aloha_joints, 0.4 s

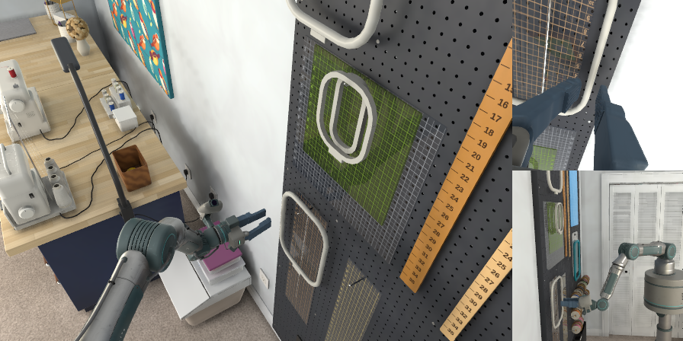R joints -91 78 72 49 -69 -23, 198 810 1111, 70 71 0, -71 70 0, 28. Torso joints 443. Camera 386 -44 2148, -18 70 -69, 97 25 1
[-1.581, 1.358, 1.251, 0.862, -1.207, -0.396, 0.31, 0.443]

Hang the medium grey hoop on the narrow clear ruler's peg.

[-1.546, 1.405, 1.142, 0.845, -1.156, -0.425, 0.31, 0.443]
